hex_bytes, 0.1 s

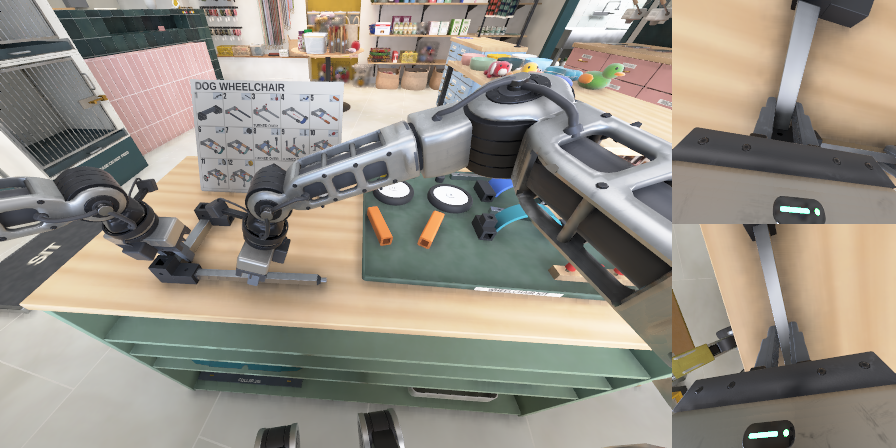R -160 387 264, -34 94 1, 6 1 100, 15. L -336 391 316, 1 97 26, 100 0 -6, 23. Base. Head -7 43. Camera 409, 0 69 73, 100 0 0

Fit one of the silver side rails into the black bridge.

82B7F7803800800800FFF800800800800800800FF3800800800800800
